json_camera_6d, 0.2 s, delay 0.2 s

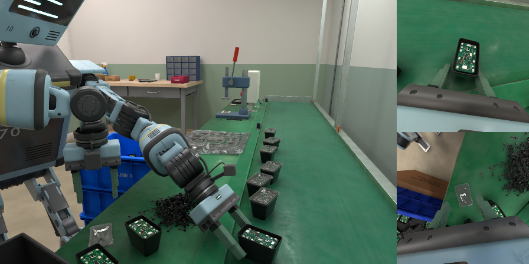R -229 142 606, 0 97 25, 95 -8 31, 63. L 100 232 555, 64 72 -28, -58 22 -78, 57. Camera 390, 0 -97 -26
{"right": {"position": [-0.229, 0.142, 0.606], "rotation": [-0.320, -0.238, 0.917, 0.947, -0.079, 0.310], "gripper": 0.063}, "left": {"position": [0.100, 0.232, 0.555], "rotation": [0.503, -0.663, -0.555, -0.581, 0.217, -0.785], "gripper": 0.057}}

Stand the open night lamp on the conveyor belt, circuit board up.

{"right": {"position": [-0.229, 0.142, 0.606], "rotation": [-0.320, -0.238, 0.917, 0.947, -0.079, 0.310], "gripper": 0.063}, "left": {"position": [0.086, 0.215, 0.560], "rotation": [0.502, -0.663, -0.555, -0.581, 0.217, -0.785], "gripper": 0.057}}
